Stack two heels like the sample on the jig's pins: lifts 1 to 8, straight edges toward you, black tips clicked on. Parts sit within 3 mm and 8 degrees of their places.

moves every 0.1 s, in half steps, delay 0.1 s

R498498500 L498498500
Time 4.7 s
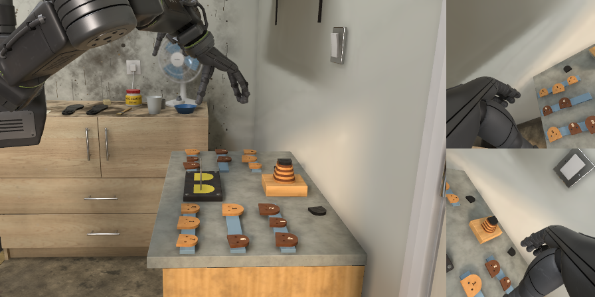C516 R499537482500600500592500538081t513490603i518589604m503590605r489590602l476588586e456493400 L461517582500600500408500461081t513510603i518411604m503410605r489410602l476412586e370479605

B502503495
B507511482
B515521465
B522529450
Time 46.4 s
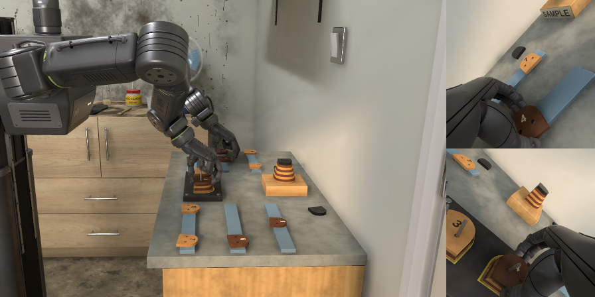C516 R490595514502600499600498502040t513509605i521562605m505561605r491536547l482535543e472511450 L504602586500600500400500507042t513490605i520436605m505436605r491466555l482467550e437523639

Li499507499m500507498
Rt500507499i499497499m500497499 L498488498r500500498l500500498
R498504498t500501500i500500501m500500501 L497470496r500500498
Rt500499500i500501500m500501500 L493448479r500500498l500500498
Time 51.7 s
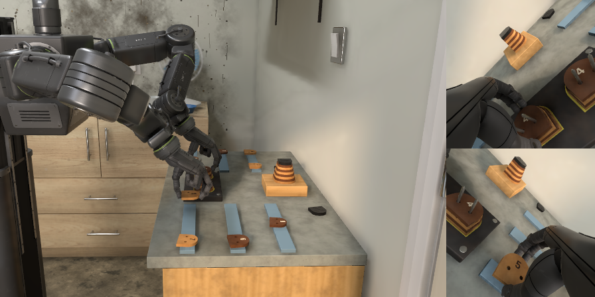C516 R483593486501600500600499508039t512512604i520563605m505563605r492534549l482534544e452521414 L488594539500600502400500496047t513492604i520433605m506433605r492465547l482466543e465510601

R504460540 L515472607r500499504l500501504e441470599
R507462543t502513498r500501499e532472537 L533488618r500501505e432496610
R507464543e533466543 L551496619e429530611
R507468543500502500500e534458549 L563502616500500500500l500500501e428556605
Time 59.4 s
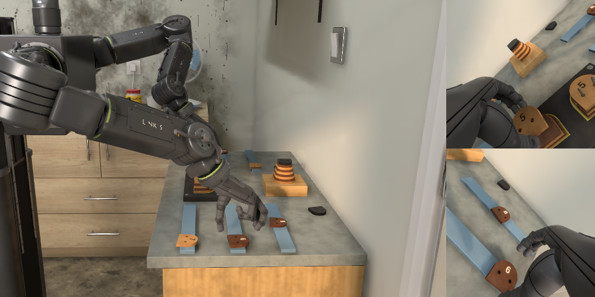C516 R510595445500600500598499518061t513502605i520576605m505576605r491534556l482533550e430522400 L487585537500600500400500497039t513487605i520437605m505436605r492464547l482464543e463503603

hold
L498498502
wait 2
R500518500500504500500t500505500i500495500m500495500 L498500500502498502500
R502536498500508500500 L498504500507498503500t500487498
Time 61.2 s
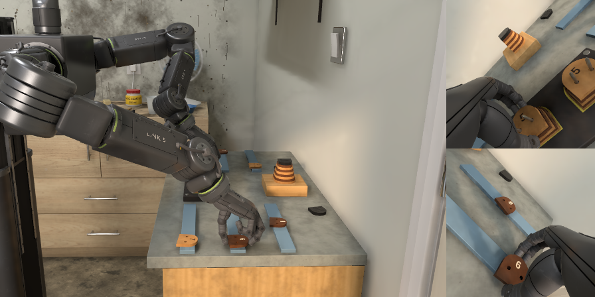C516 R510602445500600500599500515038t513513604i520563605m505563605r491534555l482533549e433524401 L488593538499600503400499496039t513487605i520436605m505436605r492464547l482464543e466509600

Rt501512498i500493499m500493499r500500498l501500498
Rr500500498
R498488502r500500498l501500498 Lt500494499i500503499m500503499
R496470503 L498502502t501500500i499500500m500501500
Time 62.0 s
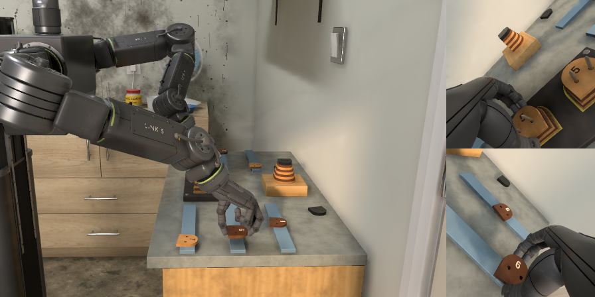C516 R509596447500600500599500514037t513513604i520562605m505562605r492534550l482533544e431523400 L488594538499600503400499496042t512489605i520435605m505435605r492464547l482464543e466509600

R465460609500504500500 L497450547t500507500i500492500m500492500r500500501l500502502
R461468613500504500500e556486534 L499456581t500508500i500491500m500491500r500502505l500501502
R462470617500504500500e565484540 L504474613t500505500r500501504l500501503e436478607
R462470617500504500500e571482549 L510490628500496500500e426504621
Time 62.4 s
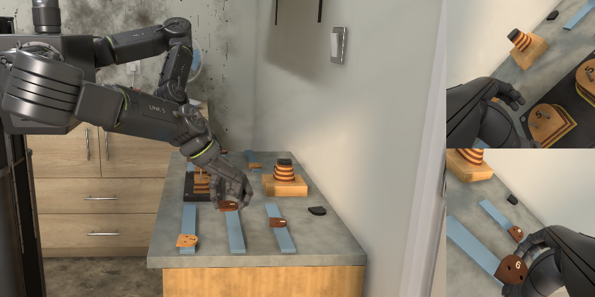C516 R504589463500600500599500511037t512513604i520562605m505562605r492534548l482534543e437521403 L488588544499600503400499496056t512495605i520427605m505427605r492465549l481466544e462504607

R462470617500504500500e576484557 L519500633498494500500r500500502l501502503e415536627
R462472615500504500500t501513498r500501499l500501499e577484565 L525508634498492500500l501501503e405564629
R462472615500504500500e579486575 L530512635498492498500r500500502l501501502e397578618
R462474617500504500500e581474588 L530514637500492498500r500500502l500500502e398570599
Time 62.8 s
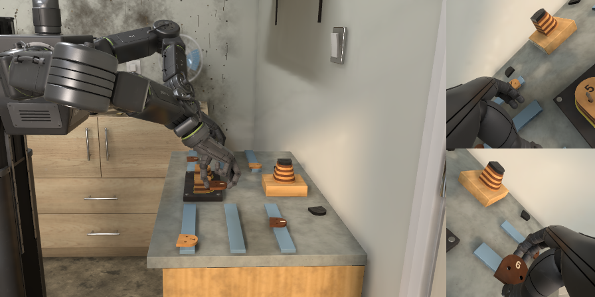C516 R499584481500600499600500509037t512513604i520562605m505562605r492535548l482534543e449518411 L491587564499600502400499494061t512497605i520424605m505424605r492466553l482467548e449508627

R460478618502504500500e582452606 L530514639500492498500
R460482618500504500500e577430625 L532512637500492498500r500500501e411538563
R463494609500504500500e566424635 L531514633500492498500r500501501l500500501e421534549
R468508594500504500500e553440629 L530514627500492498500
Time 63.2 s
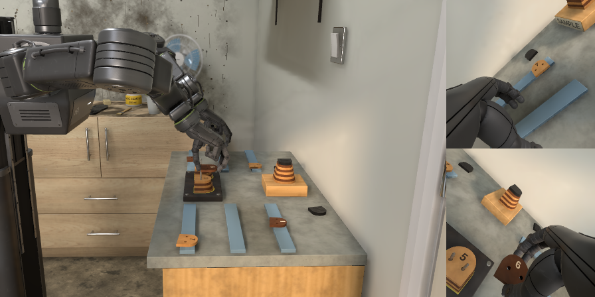C516 R493581500501600500600499507037t512513604i520562605m505562605r492535547l482535542e462512427 L496589586499600501401499490061t512497605i520424605m505424605r492466555l482467549e432517641

R477518569500504500500e536466602 L524518612500492498500
R486524539 L517524584500492498500
R492522515 L511522555500492498500
L506514527
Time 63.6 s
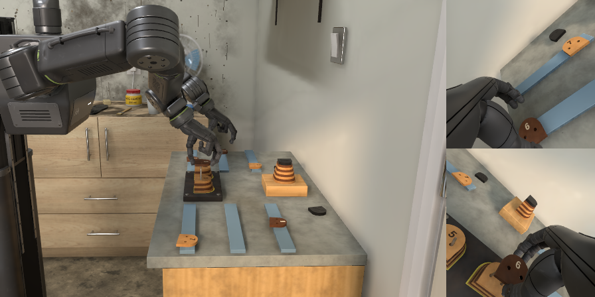C516 R489583514501600499600499504037t512513604i520562605m505562605r492535547l482535542e469504445 L501592605499600500401499486061t512497605i520424605m505424605r492467555l482467550e423521646

L502506510
hold
hold
hold
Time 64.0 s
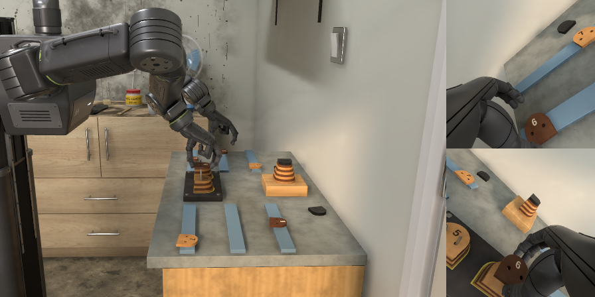C516 R489585514501600500600500504037t512513604i520562605m505562605r492535547l482535542e470505446 L501595608500600500401500483061t512497605i520424605m505424605r492467555l482467550e422522647

Rt502513498r500501499
hold
R497498494 L499498496
R497500492 L499496494
hold
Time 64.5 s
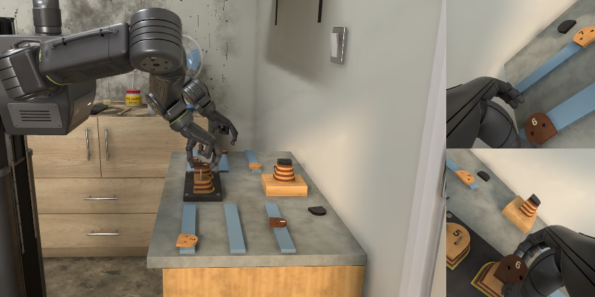C516 R489585514500600500600500504037t513513604i520562605m505562605r492536547l482535542e470505446 L501595608500600500401500483061t512497605i520424605m505424605r492467555l482467550e422522647

hold
hold
hold
R500500498 L498518498500506500500t500496500i500505500m500504500
R502504500 L496536499500510500500t500495500i500507500m500505500
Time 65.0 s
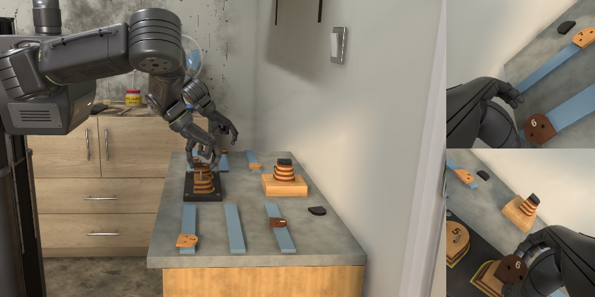C516 R488585513500600500600500504037t513513604i520562605m505562605r492536547l482535542e469505445 L502594608500600500401500483061t512497605i520424605m505424605r492467555l482467550e422522647

R502508500500500498500 L496544499m500505500
R500512498 L496538499t500496500i500506500m500505500
R498514498 L498524498t500496500i500505500m500505500
R498516498 Lt500496500i500505500m500505500
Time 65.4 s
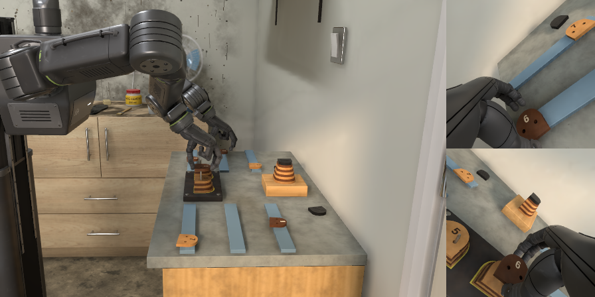C516 R489586514501600500600499504037t513513604i520562605m505562605r492536547l482535542e470506446 L501600608500600500401500488049t512492605i520432605m505430605r492467555l482467550e423523646

R498520498 Lt500496500i500505500m500505500
R498522498 Lt500496500i500504500m500505500
R498524498 Lt501500500i500499500m500505500
R498524498 Lt500501500i500499500m500505500
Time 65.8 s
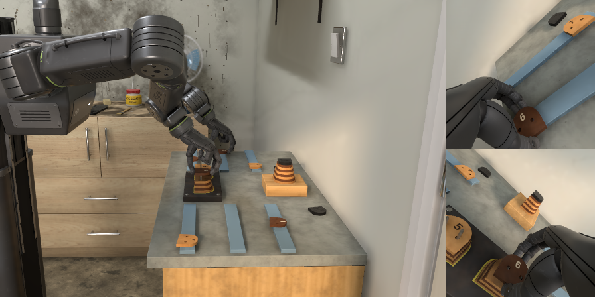C516 R489589514501600499600499504037t513513604i520562605m505562605r492536547l482535542e470509446 L501602608500600500401500488039t512488605i520437605m505436605r492467555l482467550e424524646

Lt500495500i500502500m500501500
Lt500489499i500505500m500501499r500499498l501499498
Lr500500497
Rt500513498 Lt500493499i499503500m500503499l501500498
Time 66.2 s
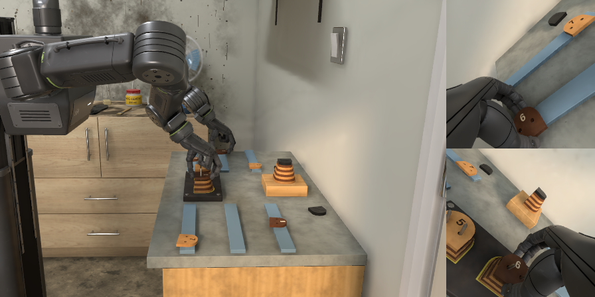C516 R489592514502600499600498504037t514513604i520562605m505562605r492536547l482535542e471511447 L501602608500600500401500488038t512488605i520437605m505437605r492466555l482467550e424524646

Lt501493499i499504499m500504499r500500498l500500498
Lr500500498l500500498
R497504496t500506500i499497500m500497500 L498488498t501490499i500506499m500506499r500500498l500500498
Rt501500500i500499500m500499500 L497470496r500500498l500500498
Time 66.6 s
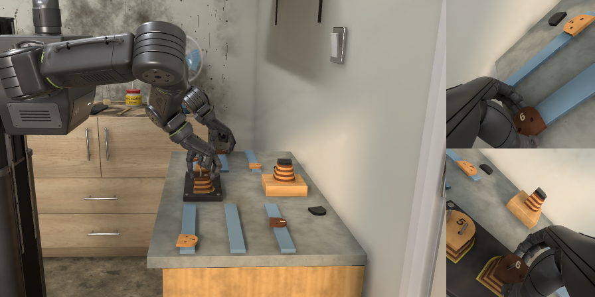C516 R489592514502600499600498504037t513513604i520562605m505562605r492536547l482535542e471511447 L501602608500600500401500488038t512487604i520437605m505437605r492466552l482467547e424524646

Rt500499500i500501500m500501500 L495450481r500500498
R498500498t500499500i500502500m500502500 L491438455t500489499r500500498l500499498
R499486492t500498500i500503500m500502500 L484440426500502500500r500499498e521476491
R499462480t500498500i500503500m500503500 L480450402500504500500t501488498
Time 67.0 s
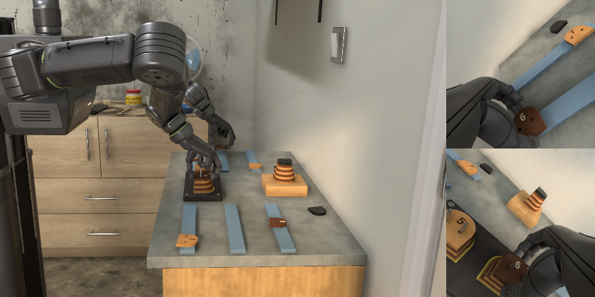C516 R489592514501600499600499504040t513511605i520563605m505563605r492536547l482535542e471511447 L501597606500600499401500488037t512487605i520438605m505438605r492466550l482467545e423523646

R501450453t500493500i500509500m500509500r500499503l500498502e472460452 L476460388t501487498i499506499m500506498l500499499
R500458421i500509500m500510500l500498504e457462418 L475466384500504500500r500499499
R499474393r500498506l500499503e441474394 L473470383t501487498i499507499
R494490375500504502500t499498500r500499503l501500505 L475470380500504500500
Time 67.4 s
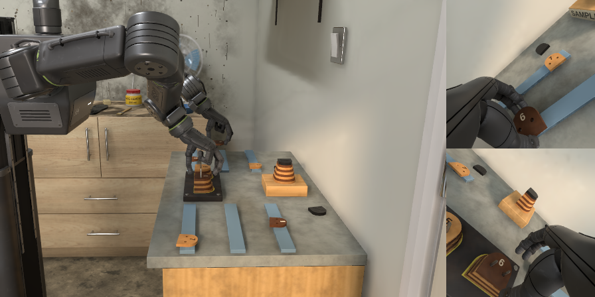C516 R489587508502600499600499504054t513505605i520572606m505572605r492535549l482533544e467506440 L498589589500600500401500489037t512487605i520438605m505438605r492465548l482465543e429520643

R489502370 L475472380r499499499e580480445
R485510371500506502500r500500502e407538373 L475472380500504500500e581480436
R483514371500506500500e388566370 L475472382e583476426
R483518371500508500500l500500501e371584375 L473474381500504500500e585460411
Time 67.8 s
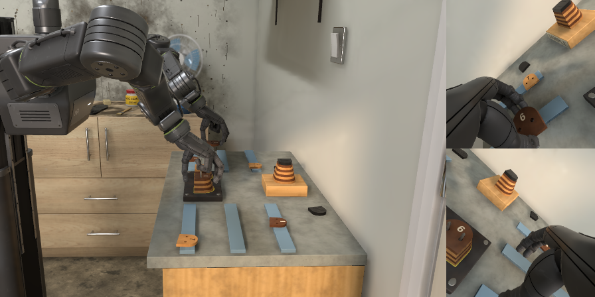C516 R488586488501600500600499503059t513503605i520574605m505575605r492534553l482533549e455507420 L494584570500600500400500491037t512487605i520438605m505438605r491464547l482465543e442517635

R485518369498508500500r500500502e357584391 L473478381e584438393
R485516367498508500500e350574410 L473482381500504500500e577420376
R483516367498508500500 L474494391e566422370
R483518371500508500500 L479508404e554448382
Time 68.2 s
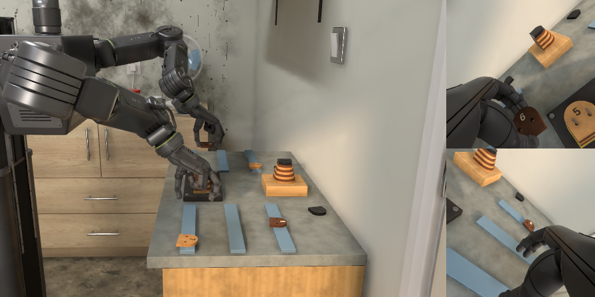C516 R486589467500600500600500499059t512503605i520574605m505575605r492534555l482533550e433520401 L490581551500600500400500493037t512487605i520438605m505438605r491464547l482465543e455509619

R486522389500508500500 L483518430500502500500e539478415
R488528415 L489524459
R491526447498506500500 L496520485
L498514498
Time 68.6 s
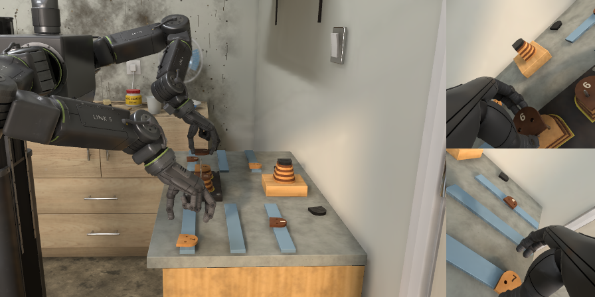C516 R484592448500600501600500495059t512503605i520574605m505575605r492534555l482533550e413525394 L487583538500600500400500494037t512487605i520438605m505438605r491464547l482465543e463503603

R496506490
hold
hold
hold
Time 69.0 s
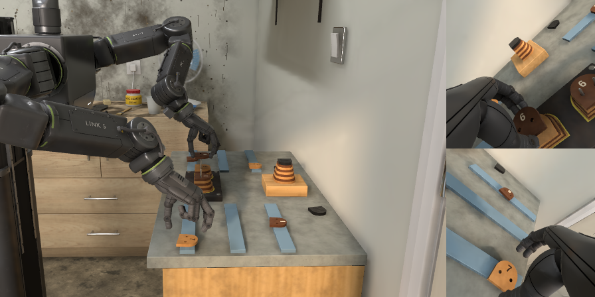C516 R484595444500600500600500493059t512503605i520574605m505575605r492534555l482533550e411526394 L487585537500600500400500494037t512487605i520438605m505438605r491464547l482465543e463504602

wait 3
R499498506 L497500505
hold
hold
L499498504
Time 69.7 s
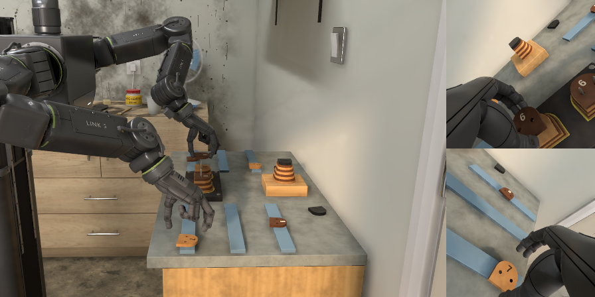C516 R484595445500600500600500493059t512503605i520574605m505575605r492534555l482533550e411526394 L487585537500600500400500494037t512487605i520438605m505438605r491464547l482465543e463504603

hold
L498498502
Ri500499500m500499500
R500512498t500504500i500495500m500495500 L498502502498500500500
R499530496500498500500 L500504502
R499542496t500504500i500495500m500495500 L500506502
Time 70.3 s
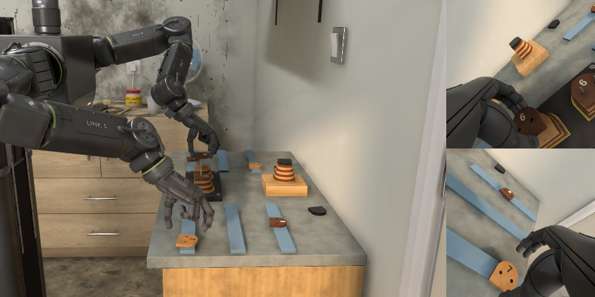C516 R484595445500600500600500493056t512504605i520573605m505573605r492534555l482533550e411526394 L487585538500600500400500494037t512487605i520438605m505438605r491464547l482465543e463504603

R500540498t500504500i500495500m500495500 L500510502498498500500
R498528498t500504500i500495500m500495500 L498512502
R498514500t500504500i500495500m500495500 L498516502
Rt500504500i500495500m500495500 L498518502
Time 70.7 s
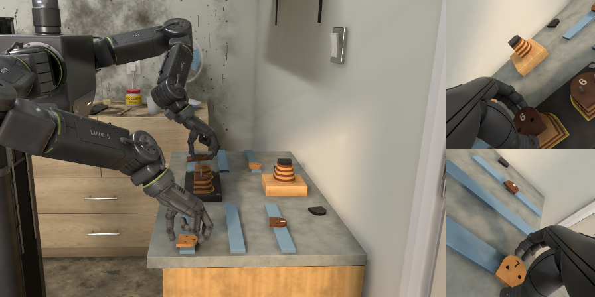C516 R484601444500600500600500494045t513509605i520566605m505566605r492534555l482533550e414526394 L488586538500600499400500494037t512487605i520438605m505438605r491464547l482465543e464505603

Rt500504500i500495500m500495500 L498522502
Rt500504500i500494500m500495500 L498524500
Rt500501500i500499500m500501500 L498524500
Rt500506499i499498499m500499499 L496520501
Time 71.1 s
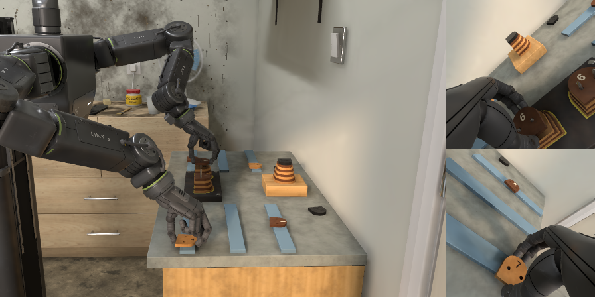C516 R484602444500600500600500494037t513512605i520561606m505561605r492534555l482533550e414526394 L488590538500600499400500493037t512487605i520438605m505438605r491464547l482465543e464508603

Rt501511499i499496499m500497499r500500498l500500498 L496512503
Rt501513498i499494499m500494499
Ri499493499r500500497
Rt501513498i499492498m500493498l501500498
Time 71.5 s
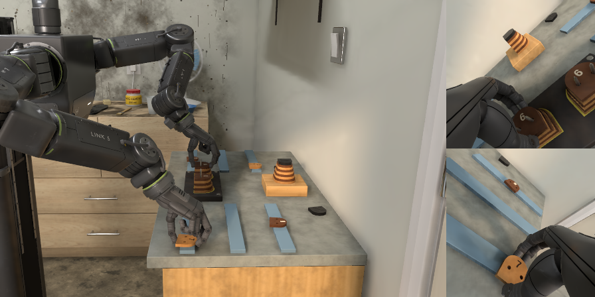C516 R484602444500600500600500494035t513514605i520561605m505561605r492534554l482533548e414526394 L488592538500600499400500493037t512487605i520438605m505438605r491464547l482465543e465510602

Rr500500498
R498494502r500500498l501500498 Lt501491499i499505499m500504500
R498476502 L498502502t500498500i500501500m500501500
R498456514i499493499r499500498l500500498 Lt500501500i500499500m500499500
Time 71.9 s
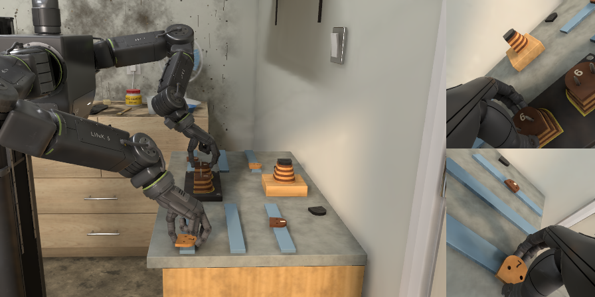C516 R484602444500600500600500494035t513513605i520561605m505561605r492534551l483533546e414526394 L488592538500600499400500493037t512487605i520438605m505438605r491464547l482465543e465510603

R501440544500498500500 Lt500501500i500498500m500498500
R504434578500496500500r500500498l500500498 L497492505t500502500i500498500m500498500e498488500
R505442607500494500500 L499470516t500502500i500497500m500498500e488472516
R506452625e613486537 L499452535t500506500i500492500m500494500r500500501l500500501e475460536
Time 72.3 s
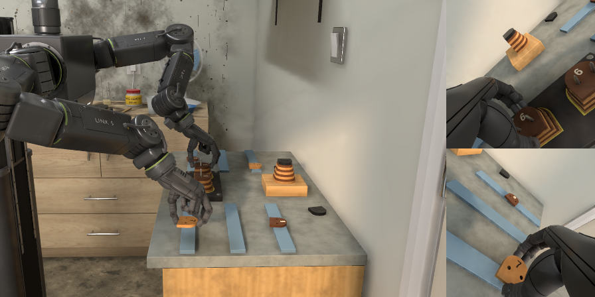C516 R485593451500600500600500495035t513513605i520561605m505561605r492534549l482533544e416525395 L487592538500600499400500493042t512490605i520436605m505435605r491464547l482465543e465510603

R505462633500494500500e628486553 L504454566t500507500i500490500m500491500r500502505l500500503e458464569
R506466637r499501499l500501499e634486568 L518468588m500492500r500501504l500501503e448474583
R504466639502494500500e634482580 L547488592500502500500r501502503l501502505e450496583
R506466639502494500500e633466596 L574502581r500500504l501502503e460522569
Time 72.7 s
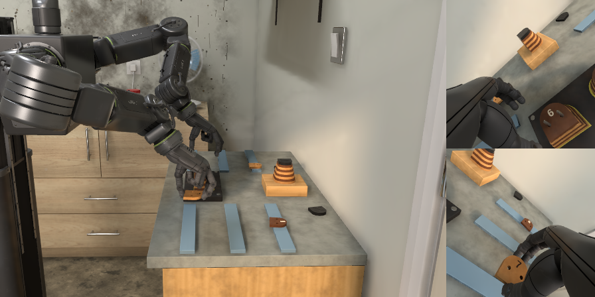C516 R486587472500600500600500498035t513513605i520561605m505561605r492534548l482534543e435523402 L489586548500600499400500493058t512496605i520426605m505426605r491466551l481466546e459504611

R506468639502494500500e628440617 L596512568500504500500r500500504l501501502
R506470637500494500500r500501499l500501500e618422633 L606516558502504500500l500500501e487542532
R506476637500494500500e603410650 L612518555502504500500l500500501e497542517
R505486631500494498500e582412657 L612520553502504498500r500500501l500500501e507538505
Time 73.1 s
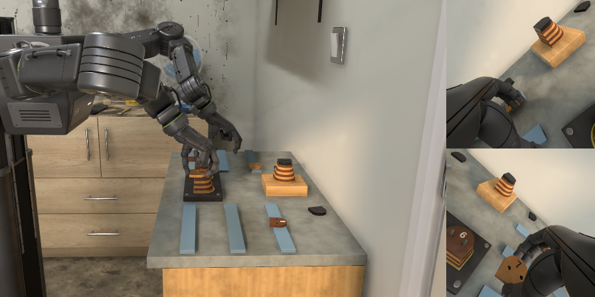C516 R487582494500600500600500501035t513513605i520561605m505561605r491535547l482535543e456515419 L505587559499600499400499496059t512497605i520425605m505425605r492466555l482467549e455508620

R504500613500494498500e561436640 L611520551t501499500e513528492
R502514587500494498500e544470608 L605522546500504498500e517524479
R500522553 L585526535
R500522524 L558528523502504498500
